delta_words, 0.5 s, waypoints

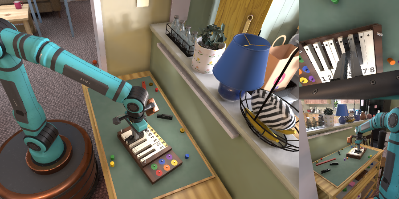R -24 776 583, -1 100 0, -59 0 81, 9. Camera 863, 4 68 73, 100 -5 0

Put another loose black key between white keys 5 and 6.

R left 1 down 6 near 1 tipaway 0 close 3
